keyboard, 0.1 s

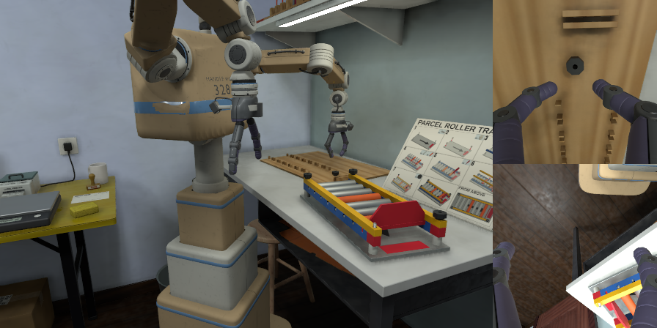R -5 183 764, 0 100 0, 40 0 91, 126, tips 0 -74 146, 0 74 147. L 380 321 1413, -1 100 0, -89 -1 -46, 38, tips 0 28 146, 0 -27 146. Base. Camera 428, -1 24 97, 100 3 0

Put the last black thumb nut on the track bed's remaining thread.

L> f4 w1
